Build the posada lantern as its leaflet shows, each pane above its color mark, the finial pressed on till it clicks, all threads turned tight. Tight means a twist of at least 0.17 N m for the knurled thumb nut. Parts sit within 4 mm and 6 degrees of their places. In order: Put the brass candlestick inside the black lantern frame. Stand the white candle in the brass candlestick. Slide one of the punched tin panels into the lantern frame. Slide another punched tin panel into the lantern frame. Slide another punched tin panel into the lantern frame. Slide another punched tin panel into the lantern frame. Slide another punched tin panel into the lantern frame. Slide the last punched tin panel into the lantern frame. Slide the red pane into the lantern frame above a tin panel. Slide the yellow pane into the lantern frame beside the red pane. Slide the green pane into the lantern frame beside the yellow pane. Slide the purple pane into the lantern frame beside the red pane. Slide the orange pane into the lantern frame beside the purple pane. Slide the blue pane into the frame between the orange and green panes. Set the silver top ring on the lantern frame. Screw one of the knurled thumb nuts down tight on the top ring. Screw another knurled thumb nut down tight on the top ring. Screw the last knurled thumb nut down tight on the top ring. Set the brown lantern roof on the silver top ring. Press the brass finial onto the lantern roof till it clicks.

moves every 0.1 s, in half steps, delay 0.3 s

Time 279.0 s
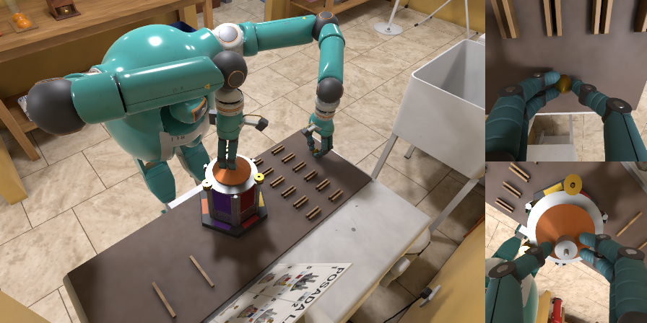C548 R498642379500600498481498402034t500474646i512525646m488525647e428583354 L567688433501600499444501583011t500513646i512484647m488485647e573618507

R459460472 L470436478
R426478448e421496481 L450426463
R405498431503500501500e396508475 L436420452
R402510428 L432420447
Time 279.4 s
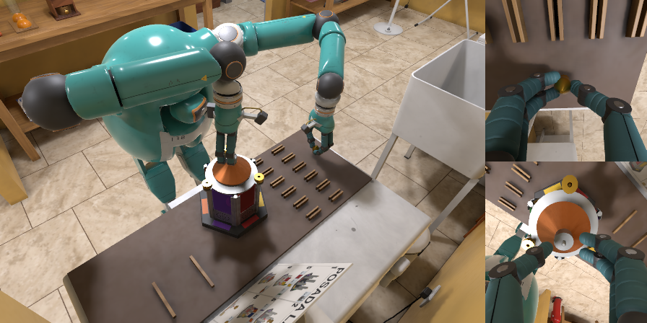C548 R494635377500600497481498402034t500474646i512525646m488525647e424581354 L564679431500600498443502582010t500512645i512485646m488485646e573616505

R402520430 L430426446e493470422
R403522432 L430428446
R403526432500500500500 L427430445
R403530432502500499500 L424432444
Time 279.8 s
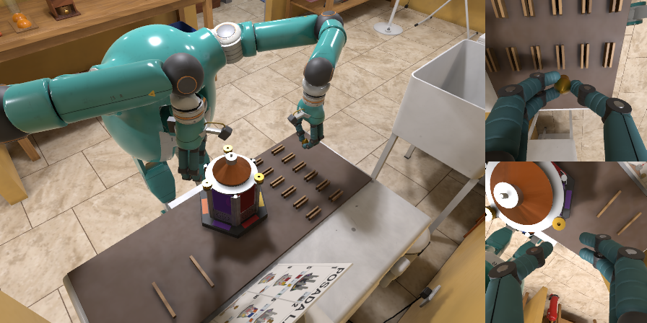C548 R474636362500600499481499402034t500474646i512525646m488525647e401584348 L549663419500600499444501583010t500512645i512485646m488485646e573611490

R409532434 L423434442
R415532439501500502500 L423436442
R435526453 L423440441
R457520469 L420444440e448460418
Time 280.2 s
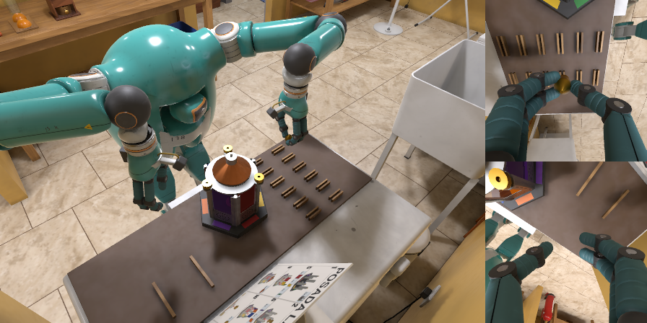C548 R453642347501600500481500402034t500474646i512525646m488525647e379592349 L533648407500600499444501583010t500512645i512485646m488485646e568604472

R480510485 L419448438500500500500e436442426
R494504496 L419452438e431444430
R500500500500500500500 L418458440e427462432
L423470442e429476436
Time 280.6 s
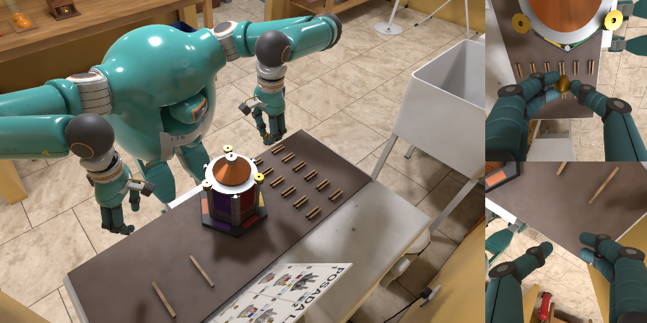C548 R443647340500600500481500402034t500474646i512525646m488525647e369596351 L516635394500600499444501583010t500512645i512485646m488485646e557595454

L440482455e444484453
L460492470
L480496485
hold
